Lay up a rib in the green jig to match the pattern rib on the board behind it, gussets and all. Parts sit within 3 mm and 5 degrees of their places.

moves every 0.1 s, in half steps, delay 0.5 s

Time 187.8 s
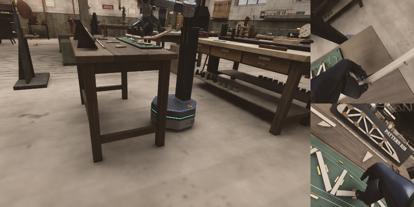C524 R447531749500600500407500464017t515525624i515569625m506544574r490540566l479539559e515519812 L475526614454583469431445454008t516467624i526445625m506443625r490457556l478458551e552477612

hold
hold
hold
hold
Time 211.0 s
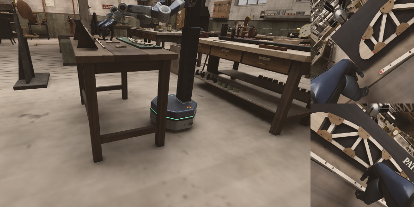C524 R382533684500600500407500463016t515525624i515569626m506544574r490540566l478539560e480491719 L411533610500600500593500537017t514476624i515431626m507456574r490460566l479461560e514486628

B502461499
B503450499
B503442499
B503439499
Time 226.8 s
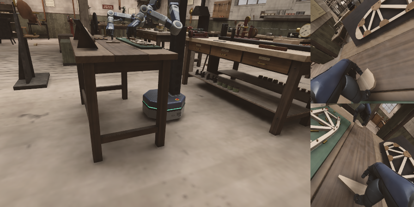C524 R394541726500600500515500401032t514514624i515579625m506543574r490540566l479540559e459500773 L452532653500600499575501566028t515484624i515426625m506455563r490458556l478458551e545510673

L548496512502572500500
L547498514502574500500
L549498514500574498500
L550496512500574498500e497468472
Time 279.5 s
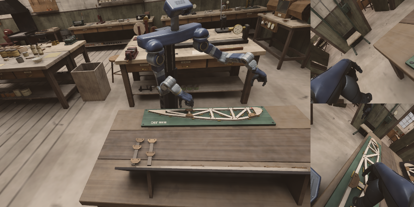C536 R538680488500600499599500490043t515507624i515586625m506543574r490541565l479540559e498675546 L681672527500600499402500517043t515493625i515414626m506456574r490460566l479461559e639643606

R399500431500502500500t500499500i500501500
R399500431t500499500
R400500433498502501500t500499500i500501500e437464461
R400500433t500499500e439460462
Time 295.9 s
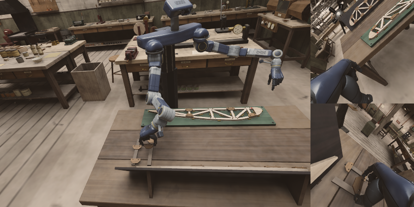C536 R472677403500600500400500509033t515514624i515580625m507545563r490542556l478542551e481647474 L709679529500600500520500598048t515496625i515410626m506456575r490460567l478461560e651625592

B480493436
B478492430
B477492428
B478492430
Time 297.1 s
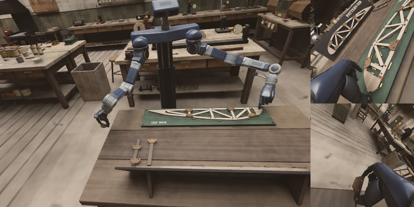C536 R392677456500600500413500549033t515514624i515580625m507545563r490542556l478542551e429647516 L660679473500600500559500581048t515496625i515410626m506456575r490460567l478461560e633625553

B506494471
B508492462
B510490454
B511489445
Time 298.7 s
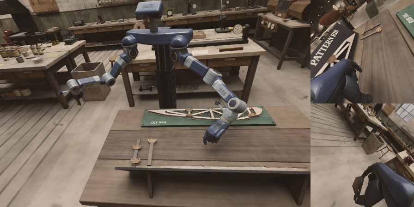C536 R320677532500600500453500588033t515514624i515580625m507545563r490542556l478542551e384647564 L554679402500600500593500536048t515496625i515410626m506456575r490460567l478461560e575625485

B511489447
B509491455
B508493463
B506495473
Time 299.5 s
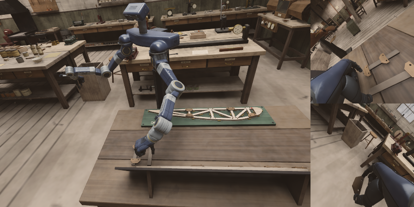C536 R298677601500600500491500600033t516514624i515580625m507545563r490543556l478542551e369648605 L464679391500600500600500497048t515496625i515410626m506456575r490460567l478461560e515625458

hold
hold
hold
hold
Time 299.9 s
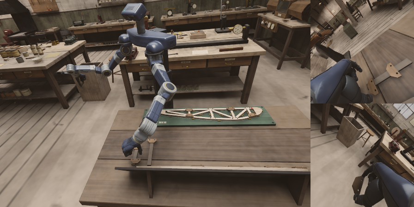C536 R297677612500600500497500600033t516514624i515580625m507545563r490543556l478542551e368648612 L450679392500600500600500491048t515496625i515410626m506456575r490460567l478461560e505625457

hold
hold
R509500491500492500500 L502518504
R517500480500486500500 L501540506
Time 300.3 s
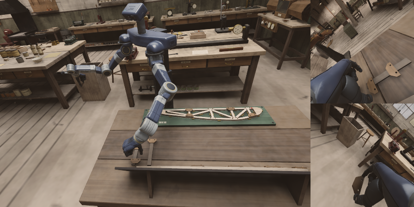C536 R297677612500600500497500600033t516514624i515580625m507545563r490543556l478542551e368647612 L451679392500600500600500492048t515496625i515410626m506456575r490460567l478461560e506625457

R519500476500482500500 L501552506
R522500473500480500500 L503552505
R534500457500468500500 L503544505
R550500436500452500500t500515498 L502534504t500498500i500503500
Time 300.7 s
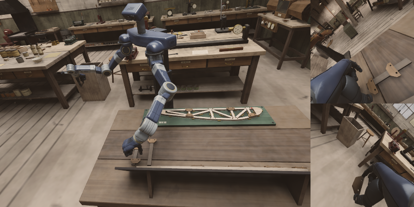C536 R297677612500600500497500600033t516514624i515580625m507545563r490543556l478542551e368647612 L451679392500600500600500492048t515496625i515410626m506456575r490460567l478461560e506625457

R563500418500440500500 L501518502t500497500
R569500408499434498500e547538503 Li500503500
R572502404499430498500e543532505 Lt500497500i500503500
R572502404499430498500e539530502 Li500503500
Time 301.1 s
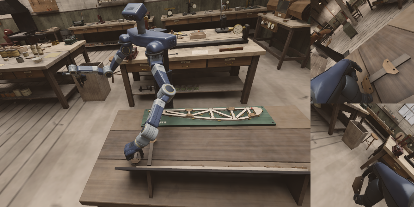C536 R301677606500600500484500599033t516514624i515580625m507545563r490543556l478542551e372652612 L451689393500600501600500491048t515496625i515410626m506456575r490460567l478461560e503630458

R572502404497430499500e536524499 Lt500498500i500504500
R571502402498430501500e531520500 Lt500498500i500504500
R572502404500430500500 Lt500498500i500504500
R572502404499430498500 Lt500497500i500504500
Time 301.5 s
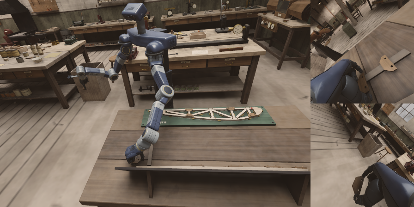C536 R313677589500600501445499583033t515514624i515580625m507545563r490543556l478542551e382661612 L451694393500600500600500491044t515494625i515413626m506456575r490460567l478461560e501631458

R572500404499430498500 Li500505500
R572502404499430498500e505502493 L500494504t500497500i500505500
R572502404497430499500e496498493 L500474504t500499500i500502500
R572500404497428499500e490494489 L501452506500502500500t500493499i500507499m500500498r500500498l501500498
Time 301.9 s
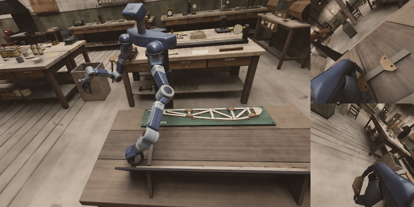C536 R329677567500600500410499543033t515514624i515580625m507545563r490543556l478542551e390666612 L451694393500600500600500492040t515492625i515417626m506456575r490460567l478461560e501631458

R570500405497430499500e484490481 L498432517500508500500t500488499i501512498m500500497r500500497
R570500405497430499500e476486476 L492428533500516500500t501486499i502514498m500500497r500500497l501500497
R572502404497430499500e471482470 L483448567500532500500t501484498i502515497m500500497r500500497e531496507
R569500403500430500500 L476474596500548500500t501483498m500500497r500500497l501500497e526510511
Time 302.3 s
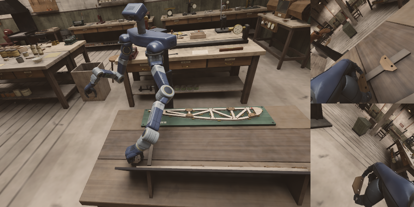C536 R345678545500600501400500492033t515514624i515580625m507545563r490543556l478542551e393668610 L451694393500600500600500492036t515490625i515421626m506456575r490460567l478461560e501631458

R569500403500430500500 L472490611500556500500m500500497r500500497e516520514
R569500403497430499500 L471494614500558500500t501485499i501515498m500500497r500500497l500500498e508518512
R569500403496430497500 L470496615503558501500m500500497r500500497l500500498e502516508
R569500403497430499500 L471494614503558501500e494516505
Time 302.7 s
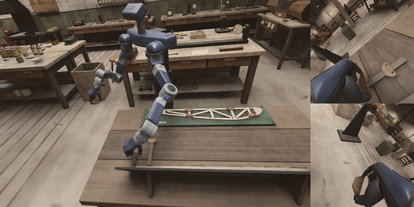C536 R360678524500600501419500442033t515514624i515580625m507545563r490543556l478542551e390666607 L450682396500600500599500485034t515489625i515423625m506456572r490460564l479461558e507628458

R567500407497432499500 L471494614502558499500t501484498m500500497r500499497l500499498e488512502
R562498411499438498500 L471494610502556499500e484508499
R548496432499452498500 L475496599503550501500e480508497
R532496454496466497500 L479496581503542501500m500499498r500499499l500499499
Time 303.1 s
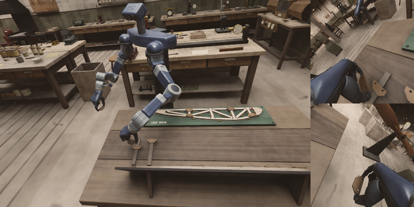C536 R376679502499600501460501408033t515514624i515580625m507545563r490543556l478542551e382660597 L445678418500600499586499449034t515488624i516423625m506456568r490460561l479461555e512632461

R519498472496478497500 L485496557501528502500
R512496480497486499500 L492498536500516500500
R513498482498488501500 L496498518500508500500r499499499l500499499
R514498484498488501500
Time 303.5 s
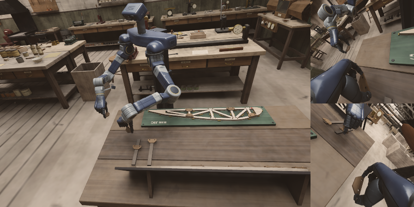C536 R389679484499600501505501400033t515514624i515580625m507545563r490543556l478542551e378649581 L439677439500600499561499421034t515489625i515423625m506456565r490460558l479460553e511634462

R509498491499492498500
hold
L500498504
hold
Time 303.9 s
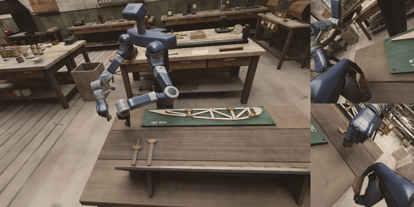C536 R396679474500600500528500404033t515514624i515580625m507545563r490543556l478542551e379645573 L435677453500600500538500407034t515488624i515423626m506455563r490459557l478459551e509636462

hold
hold
R500500504 L499500503
hold
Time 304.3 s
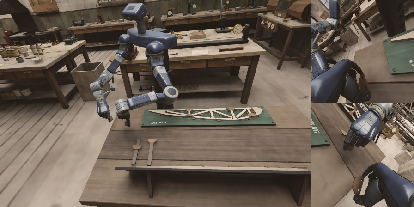C536 R399679471501600500535500406033t515514624i515580625m507545563r490543556l478542551e380643570 L435677455500600500536500407034t515488624i515423626m506455563r490458556l478458551e508636462

L499498503
R500498504 L499498503
hold
R502498504501500502500
B499501503
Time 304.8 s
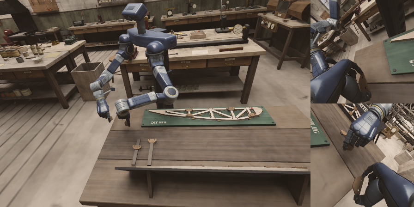C536 R398679471501600500535500406033t515514624i515580625m507545563r490543556l478542551e380644570 L435677455500600500536500407034t515488624i515423626m506455563r490458556l478458551e508636462

B496505513
B492510527
R505498502 B487515540
B483519552
B480522562
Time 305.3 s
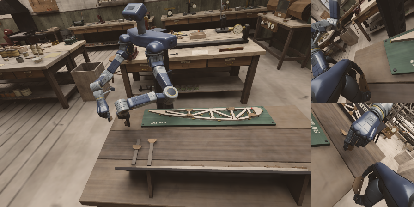C536 R398679471500600500535500406033t515514624i515580625m507545563r490543556l478542551e380644570 L435677455500600500536500407034t515488624i515423626m506455563r490458556l478458551e508636462

B478524569
B476525572
B476526573
B476525572
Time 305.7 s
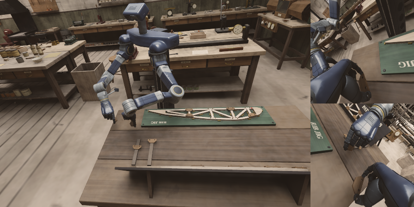C536 R411679465500600500542500409033t515514624i515580625m507545563r490543556l478542551e386644562 L448677451500600500542500409034t515488624i515423626m506455563r490458556l478458551e522636464

B478524568
B480521560
B484518550
B488513538
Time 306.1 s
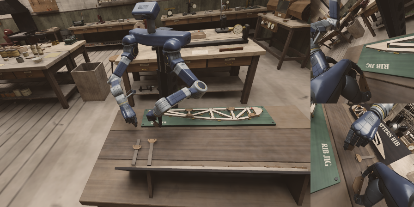C536 R450679452500600500559501419033t515514624i515580625m507545563r490543556l478542551e405644543 L489677446500600500560500420034t515488624i515423626m506455563r490458556l478458551e558636473

B493509525
B497504511
B500504508
B501508517
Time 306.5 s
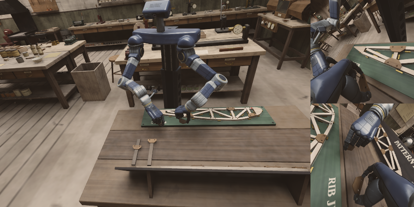C536 R491679448499600500574501433033t515514624i515580625m507545563r490543556l478542551e428644527 L531677450499600500575500434034t515488624i515423626m506455563r490458556l478458551e592636490

B502515532
B502522546
L510500502501500502500 B502528557
B502532565
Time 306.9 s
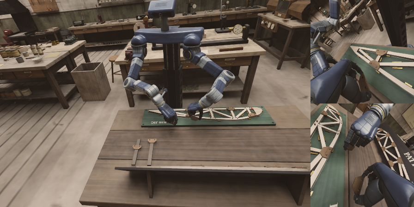C536 R507679449499600500580501440033t515514624i515580625m507545563r490543556l478542551e438644522 L546677454500600500580500440034t515488624i515423626m506455563r490458556l478458551e604636499

B502534570
B502535573
B502535573
B502534570
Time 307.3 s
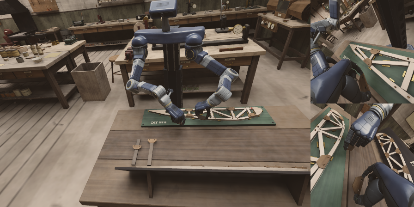C536 R523679446500600500585500447033t515514624i515580625m507545563r490543556l478542551e449644513 L562676455500600500585499447034t515488624i515423626m506455563r490458556l478458551e617636505

B502531564
B502526556
B502521545
B502515532
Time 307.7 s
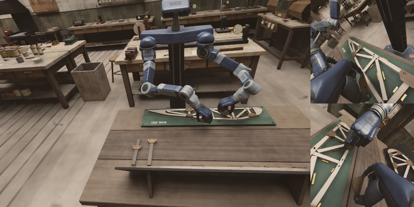C536 R565679445500600500594501466033t515514624i515580625m507545563r490543556l478542551e478644496 L602677462500600500594500466034t515488624i515423626m506455563r490458556l478458551e644636522

B501508518
hold
hold
hold
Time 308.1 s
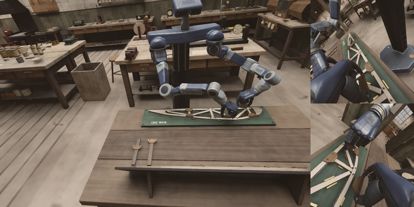C536 R604679453499600500599501485033t515514624i515580625m507545563r490543556l478542551e508644486 L636677477499600500599501485034t515488624i515423626m506455563r490458556l478458551e665636544

hold
hold
hold
hold
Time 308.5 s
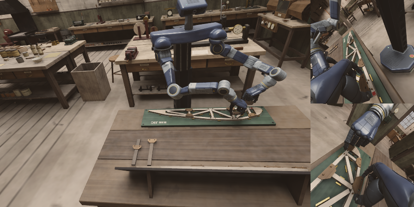C536 R615679457499600500600501491033t515514624i515580625m507545563r490543556l478542551e518644483 L646677483499600500600501492034t515488624i515423626m506455563r490458556l478458551e671636552

hold
hold
hold
R496514500500502500500
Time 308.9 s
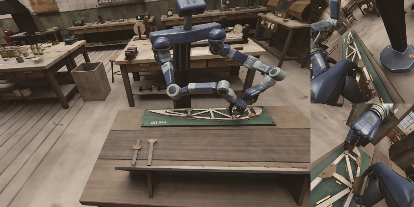C536 R615679457500600500600500491033t515514624i515580625m507545563r490543556l478542551e518644483 L645677483500600500600500491034t515488624i515423626m506455563r490458556l478458551e671636551

R495530498500504500500
R496534500
R496526502
R496518502
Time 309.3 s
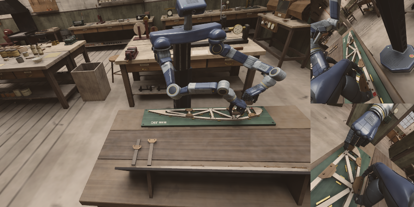C536 R615679457500600500600500491033t515514624i515580625m507545563r490543556l478542551e518644483 L645677483500600500600500491034t515488624i515423626m506455563r490458556l478458551e671636551

R496512502t500512499i501489499
R498506501t500504500i500496500
Rt500499500i500501500
Rt500498500i500502500
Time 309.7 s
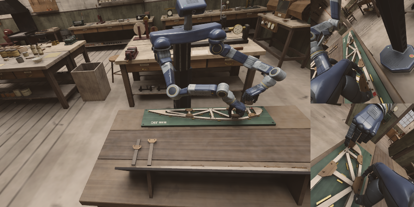C536 R614684456500600500599501489033t515514624i515580625m507545563r490543556l478542551e517646485 L646677483500600500600500491034t515488624i515423626m506455563r490458556l478458551e671636551

Rt500497500i500503500
Rt500496500i500504500
Rt500496500i500506500m500499505r500498504l500498503
Ri500506500m500498507r500499504l500499503
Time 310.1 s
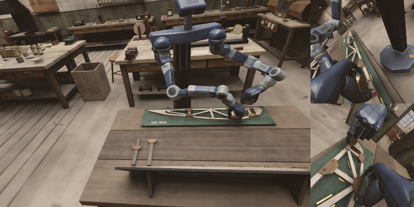C536 R614687456500600500599500489034t515513624i515580625m507545563r490543556l478542551e517647486 L646677483500600500600500491034t515488624i515423626m506455563r490458556l478458551e671636551

Ri500505500m500499508r500498507l501498505
Rm500500506l500499502
R496494502m500500504r499500503l501498503
R489472501500506500500m500500503r500500502l501499503
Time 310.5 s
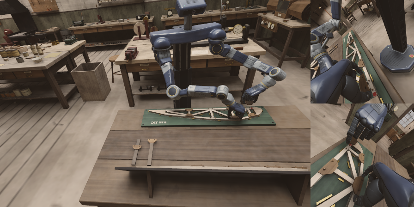C536 R614687456500600500599500489039t515510624i515582625m507545563r490543556l478542551e517647486 L645677483500600500600500491034t515488624i515423626m506455563r490458556l478458551e671636551

R473450496500514500500i500499500r500500502l501500504
R434456487500534500500l500500502
R396476477500554500500t500499500r500500502l500500501
R378492473500566500500e417542532
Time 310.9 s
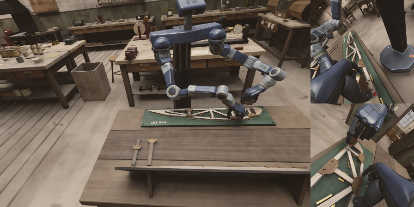C536 R614687456500600500599500489043t515507624i515588625m507544571r490541563l478540555e517647486 L645677483500600500600500491034t515488624i515423626m506455563r490458556l478458551e671636551

R374498471500570500500e426542540
R374500471501570502500e441540547
R375502472501568502500e453538549
R375502472501568502500e461532547
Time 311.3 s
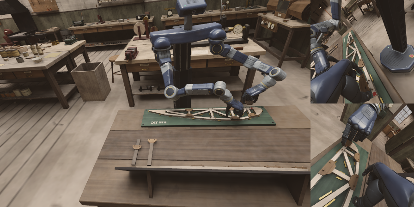C536 R608680455500600500597500476044t515507624i515588625m507544574r490541565l479539559e511648485 L646677483500600500600500491034t515488624i515423626m506455563r490458556l478458551e671636551

R374502471501570502500t500499500e469528545
R374500471499570503500e478522541
R373500472501570502500i500501500e482516534
R373500472501570502500
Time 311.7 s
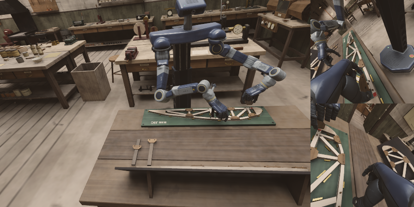C536 R581679448501600500573500432044t515506624i515588625m507544574r490541566l479539559e495658494 L645677483500600500600500491034t515488624i515423626m506455563r490458556l478458551e671636551

R374502471501570502500t500499500
R375502472501570502500
R373502472501570502500e487498500
R373500472501568502500e484492490
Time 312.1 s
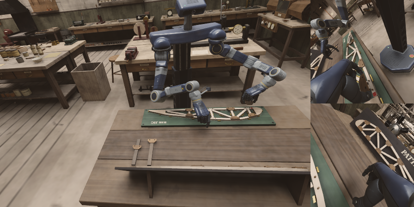C536 R558679443501600500536500407044t515506624i515588625m507544574r490541566l479539559e488664505 L645677483500600500600500491034t515488624i515423626m506455563r490458556l478458551e671636551

R374500471501568502500t500499500i500501500e487488484
R377500471501570502500e489484479
R377500471501570502500e488478472
R374500471501568502500e487474466
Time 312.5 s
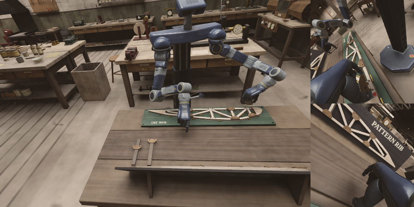C536 R531679436501600500484500401046t515505624i515588625m507544574r490541566l479539559e485667511 L645677483500600500600500491034t515488624i515423626m506455563r490458556l478458551e671636551

R374500471499568503500t500499500i500501500e487470462
R375498472499568503500e486464455
R378498473500568500500e486456451
R382506473500566500500e488450447
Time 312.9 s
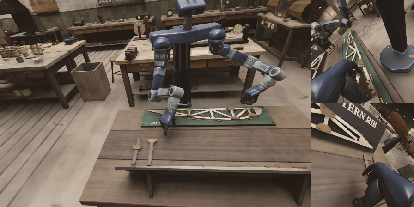C536 R501679429501600500432501427047t515505624i515589625m507544574r490541566l479539559e482665508 L645677483500600500600500491034t515488624i515423626m506455563r490458556l478458551e671636551

R395516476499558503500e492448450
R431532484499538503500
R468544494498518501500
R491532500498506501500
